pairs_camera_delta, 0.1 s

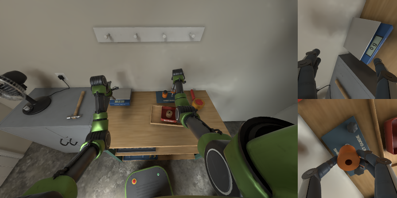R 250 -102 985, -1 64 76, -40 70 -59, 41, tips 0 -28 144, 12 29 147, -12 31 146. L -316 -70 843, -11 -14 98, 25 96 16, 126, tips 0 75 145, 12 -74 147, -12 -74 147. Base. Camera 818, 0 -64 -77

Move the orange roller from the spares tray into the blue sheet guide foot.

R: position x=+1 y=+7 z=+9 grip=-15 thumb thumb_x=+0 thumb_y=+32 thumb_z=-13 index index_x=+0 index_y=-28 index_z=-10 middle middle_x=+0 middle_y=-30 middle_z=-10 | L: position x=+0 y=+0 z=+0 | base forward=+0 left=+0 turn_left=+0.0
